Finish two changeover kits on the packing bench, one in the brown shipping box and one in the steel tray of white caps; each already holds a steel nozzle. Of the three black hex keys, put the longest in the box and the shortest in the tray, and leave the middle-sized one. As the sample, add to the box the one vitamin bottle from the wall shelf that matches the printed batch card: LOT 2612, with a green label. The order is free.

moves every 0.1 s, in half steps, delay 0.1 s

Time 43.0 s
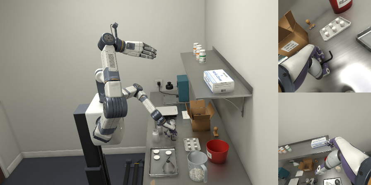C524 R501576548540560569590489458096t515488623i521606624m504606625r487607622l472604602e464614471 L534777635499599490400499507007t517469606i518437607m506456574r490460566l479461559e470698708

L500510500
hold
Li499500501
Lt500500501
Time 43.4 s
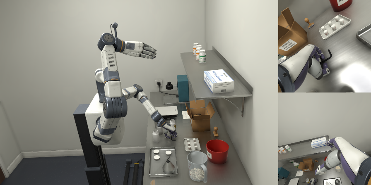C524 R501576547540560569590489458096t515488623i521606624m504606625r487607622l472604602e464614471 L534780635499599490400500507007t517469606i518437607m506456574r490460566l479461559e471699708

hold
Lt500495501i500504501
Lt500495500
Li500505500
Li501505500
L498504501t500499500i501505500
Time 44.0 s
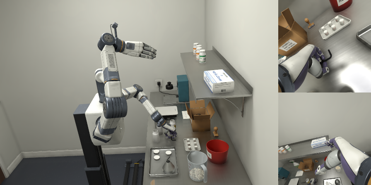C524 R501576547540560569590489458096t515488623i521606624m504606625r487607622l472604602e464614471 L534780635499599490400500507001t517465606i518441608m506456574r490460566l479461559e471699708

Lt500504500i500505500
Li500504500
Lt500502500i500502500
Lt500498499i500501499r500500499
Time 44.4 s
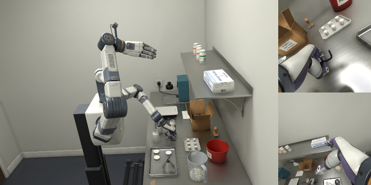C524 R501576547540560569590489458096t515488623i521606624m504606625r487607622l472604602e464614471 L534780635499599490400500507000t517466606i519446607m506456574r490460566l479461559e471699708

Lt501494498i501502498m500500497r500500497l500500498
Lt501494498i501504498
Lt500497499i500502499m500500497r500500497l501500497
Lt500497499i500503499m500500497r500500497
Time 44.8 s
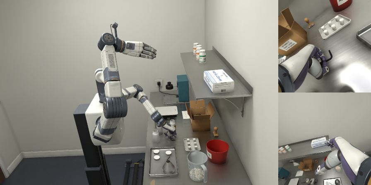C524 R501576547540560569590489458096t515488623i521606624m504606625r487607622l472604602e464614471 L534780635499599490400500507000t518464605i520447606m506456572r491460564l479461558e471699708

Lt500496499i500504499m500500497l501499498
Lm500500497r499500497l500500498
L500500500m500500497l500500498
L500494500t501495498i501505498m500500497r500500497l500500498
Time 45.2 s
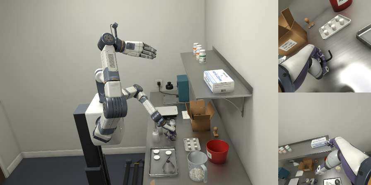C524 R501576547540560569590489458096t515488623i521606624m504606625r487607622l472604602e464614471 L534780635499599490400500507000t518464606i519447607m506456568r490460561l479460555e471699708

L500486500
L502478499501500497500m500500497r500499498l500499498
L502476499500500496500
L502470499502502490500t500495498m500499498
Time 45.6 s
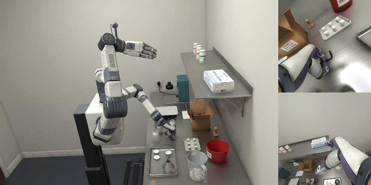C524 R501576548540560569590489458096t515488623i521606624m504606625r487607622l472604602e464614471 L534778635499599490400500507000t518464606i519447608m506456565r490460558l479460553e470698708

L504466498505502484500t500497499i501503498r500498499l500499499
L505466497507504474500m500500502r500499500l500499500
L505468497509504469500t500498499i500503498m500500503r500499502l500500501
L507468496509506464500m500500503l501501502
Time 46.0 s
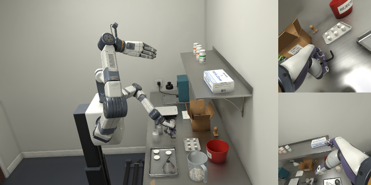C524 R501576548540560569590489458096t515488623i521606624m504606625r487607622l472604602e464614471 L535772635508599492401508508000t518464606i520447608m506455563r490458557l478459552e468697709

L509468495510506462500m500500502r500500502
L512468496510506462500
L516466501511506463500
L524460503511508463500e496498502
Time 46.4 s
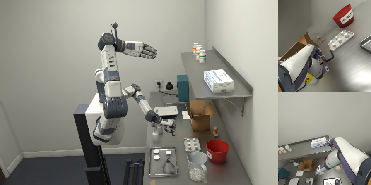C524 R501576548540560569590489458096t515488623i521606624m504606625r487607622l472604602e464614471 L538765634533594498406533513000t518464606i519447608m506456566r490458559l479460554e465699710

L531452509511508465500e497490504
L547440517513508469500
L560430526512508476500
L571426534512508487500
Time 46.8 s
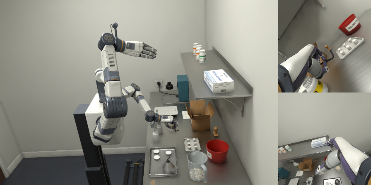C524 R501576548540560569590489458096t515488623i521606624m504606625r487607622l472604602e464614471 L546754636557582503420555523000t518464606i519447608m506456567r490458559l479460554e465697711

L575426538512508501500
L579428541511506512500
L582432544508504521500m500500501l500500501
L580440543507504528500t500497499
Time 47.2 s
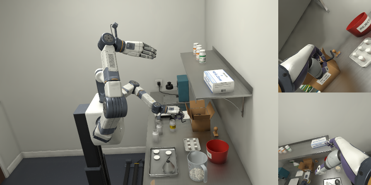C524 R501576548540560569590489458096t515488623i521606624m504606625r487607622l472604602e464614471 L561739644559580507422554532000t518464606i519447608m506456567r490458559l479460554e465690712

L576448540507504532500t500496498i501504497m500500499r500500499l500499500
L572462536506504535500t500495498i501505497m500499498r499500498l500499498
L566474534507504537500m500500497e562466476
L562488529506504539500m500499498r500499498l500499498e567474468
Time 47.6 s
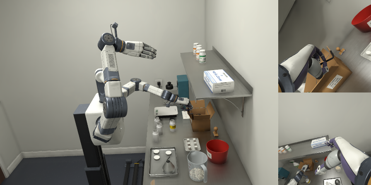C524 R501576548540560569590489458096t515488623i521606624m504606625r487607622l472604602e464614471 L577728653541591510413535536000t517464606i519447608m506456566r490458559l479459554e473684710

L556496526506502539500i501506496m500500498r500499498e569478463
L548510520506502539500e573490454
L543518519506502539500e571492451
L539530514506502539500
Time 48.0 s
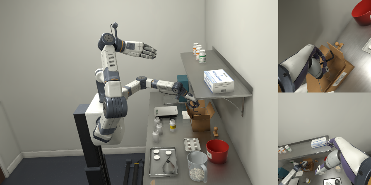C524 R501576548540560569590489458096t515488623i521606624m504606625r487607622l472604602e464614471 L588727659515598514408508539000t517464606i519447608m506455564r490457557l478458552e487679702

L534534514506502535500
L528532511505500529500
L518528509505500522500
L511520504503500514500
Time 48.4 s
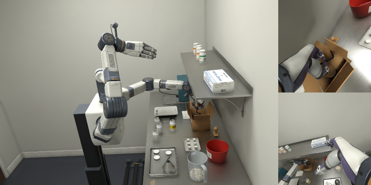C524 R501576547540560569590489458096t515488623i521606624m504606625r487607622l472604602e464614471 L594734661490598518410483540000t517464606i519447608m506455563r490457556l478458552e500679691

L505512502502500508500i501505497m500499499l500500499
Lt500497499i501504497m500499500
Lt500498500i501503498m500500502r500500501l501501501
Lm500501503r500501502l501501502
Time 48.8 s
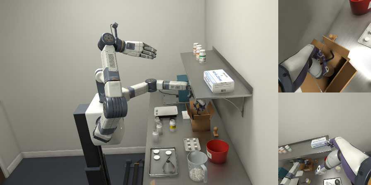C524 R501576548540560569590489458096t515488623i521606624m504606625r487607622l472604602e464614471 L595737662482597519411476540000t517464606i519447608m506455563r490457556l478458551e505680686

Lm500501503r500501503l501501503
Lt500498499m500501503
L500506500
L501524502500502500500
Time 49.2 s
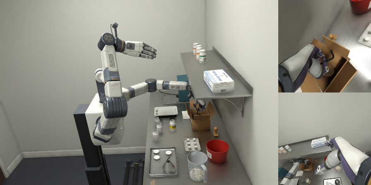C524 R501576548540560569590489458096t515488623i521606624m504606625r487607622l472604602e464614471 L595737662482597519411476540000t517464607i519447608m506456566r490458559l479459554e505680686

L501546502499504498500
L501568502497506499500
L501584502
L501594502499502498500e505536488
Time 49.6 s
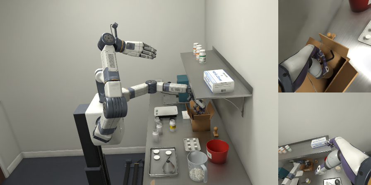C524 R501576547540560569590489458096t515488623i521606624m504606625r487607622l472604602e464614471 L595745662483597519412477542000t517464606i519447608m506456567r490458559l479459554e505684686

L500594500
L500588500
L499574498r500500501
L499556498
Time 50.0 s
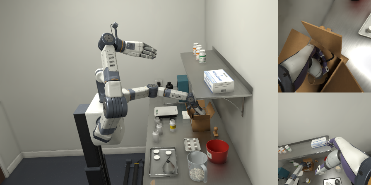C524 R501576548540560569590489458096t515488623i521606624m504606625r487607622l472604602e464614471 L595764663484597519413477543000t517464606i519447608m506456567r490458559l479459554e505692683

L500540500
L500528500
L498522501
hold
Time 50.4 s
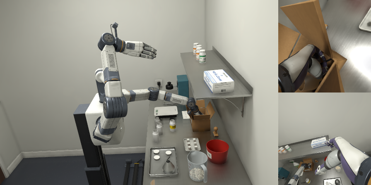C524 R501576548540560569590489458096t515488623i521606624m504606625r487607622l472604602e464614471 L595774662484597519413477543000t517464606i519447608m506456567r490458560l479459554e506697680

hold
hold
hold
hold
Lt500499500i500501500
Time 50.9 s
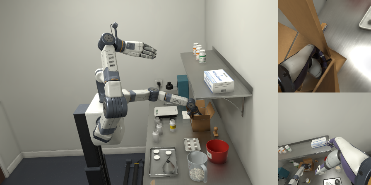C524 R501576548540560569590489458096t515488623i521606624m504606625r487607622l472604602e464614471 L595775663484597519412478543000t517464607i520447608m506456567r490458560l479459554e506698679

Lt500501500i500499500
Lt500503500i500497500
Lt500505500i500495500
Lt500506501i499492500m500500503r500500502l500500502
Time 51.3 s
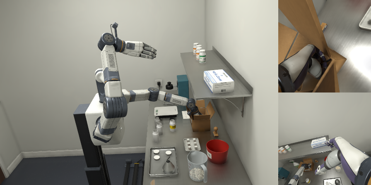C524 R501576548540560569590489458096t515488623i521606624m504606625r487607622l472604602e464614471 L595775663484597519412478543000t517466607i520446608m506456567r490458560l479459554e506698679

Lt500502500m500500504r500502503
Lm500500505r500501504l500500503
Li499498500m500500504r500501503
L500488500r500500502
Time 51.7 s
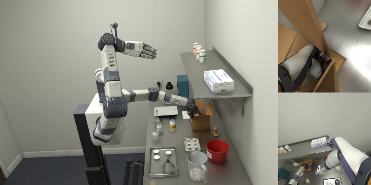C524 R501576548540560569590489458096t515488623i521606624m504606625r487607622l472604602e464614471 L595775663484597519412478543006t517469607i519439608m506457572r490460564l478460557e506698679

L500470500r500500502l500500501
L502442504
L504422507l500501501e496458520
L506408517501500493500e490452530
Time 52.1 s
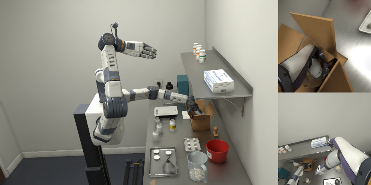C524 R501576547540560569590489458096t515488623i521606624m504606625r487607622l472604602e464614471 L595769663484597519412478543006t517468606i518438608m506457574r490460566l478460558e505695681

L511402530501500488500e481454534
L516408550502500481500l501501501
L524420566502500477500
L529432579501498470500
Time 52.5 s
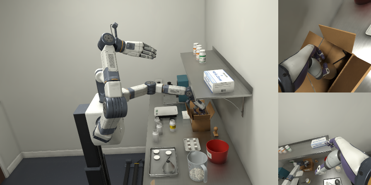C524 R501576547540560569590489458096t515488623i521606624m504606625r487607622l472604602e464614471 L599748670494598520411486543006t517468606i518438608m506457574r490460566l479461559e502686688

L532442585502498468500
L530450590503500467500
L532452594503500465500
L530454595502498463500
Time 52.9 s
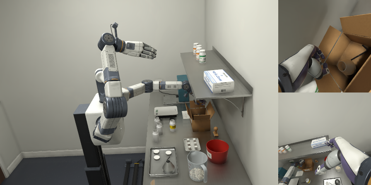C524 R501576548540560569590489458096t515488623i521606624m504606625r487607622l472604602e464614471 L606736688516596521410506542006t517468606i518438608m506457574r490460566l479461559e496685694

L528456596503498462500e481504516
L524458596503498462500e482504513
L520458593503498462500e484516508
L509458589503496461500e479524513
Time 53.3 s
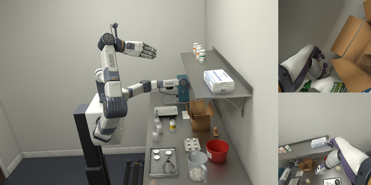C524 R501576548540560569590489458096t515488623i521606624m504606625r487607622l472604602e464614471 L612727706538590523413527541006t517468607i518438608m506457574r490460566l479461559e492686698

L497456582503496461500
L465456560502492468500
L433456527502490477500
L422464497502492486500
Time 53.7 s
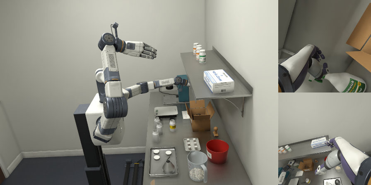C524 R501576548540560569590489458096t515488623i521606624m504606625r487607622l472604602e464614471 L610717723560576526421549538006t517468607i518438608m506457574r490460566l479461559e485690702

L430478473500496496500
L439488464498496501500
L438494457496496504500
L432494454495494507500
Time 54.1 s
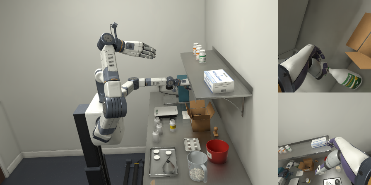C524 R500576547540560569590489458096t515488623i521606624m504606625r487607622l472604602e464614471 L595712718562573529422552535006t517468607i518438608m506457574r490460566l479461559e467683712

L424490451497494508500
L417488446497494508500
L411488440495494507500
L410488438495494507500
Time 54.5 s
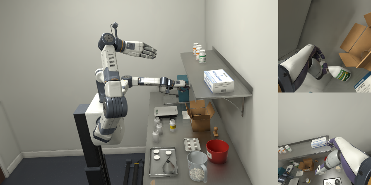C524 R501576548540560569590489458096t515488623i521606624m504606625r487607622l472604602e464614471 L579710708556577530418548530006t517468607i518438608m506457574r490460566l479461559e453678716

L411488440495494507500
L415488447496494504500
L423488458494494501500
L443488475495496498500
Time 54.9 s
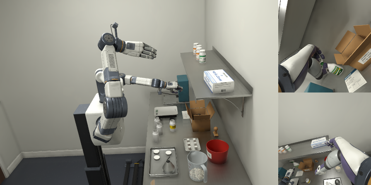C524 R501576547540560569590489458096t515488623i521606624m504606625r487607622l472604602e464614471 L560707696553579530415547525006t517468607i518438608m506457574r490460566l479461559e439672717

L462490488496498497500
L482494496
hold
hold
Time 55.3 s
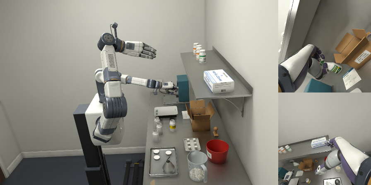C524 R500576547540560569590489458096t515488623i521606624m504606625r487607622l472604602e464614471 L553705693554579529416549523006t517468607i518438608m506457574r490460566l479461559e431669717

hold
hold
Lt500501502i500498503m500500502
Lt501510511i499488513m499498516
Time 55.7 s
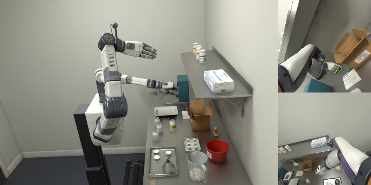C524 R501576548540560569590489458096t515488623i521606624m504606625r487607622l472604602e464614471 L553705693554579529416549523006t517468607i518438608m506457574r490460566l479461559e431669717

Lt500525518i501472518m498486537
Lt500537514i504463512m499456547
Lt500530507i506470503m501445535
Lt498520499i505485498m502457516
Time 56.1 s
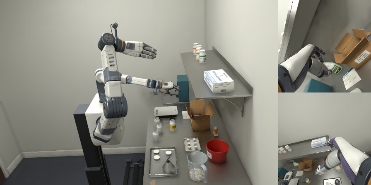C524 R501576548540560569590489458096t515488623i521606624m504606625r487607622l472604602e464614471 L553705693553579529416549523049t518491624i518410626m505444611r490460566l479461559e431669717

Lt498509499i503495499m502473502
Lt498505499
hold
R500498500 L500498500
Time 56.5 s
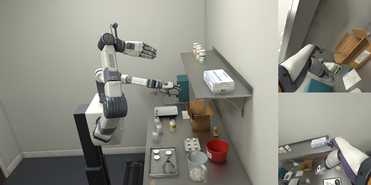C524 R501576548540560569590489458096t515488623i521606624m504606625r487607622l472604602e464614471 L553705693554579529416549523096t515512623i524394624m507395626r490460566l479461559e431669717

R500488500e500486500 L500488500e500488500
R500472500e500470500 L500472500e500472500
R500458500e500458500 L500458500e500460500
R500448500e500452504 L500448500e498456501
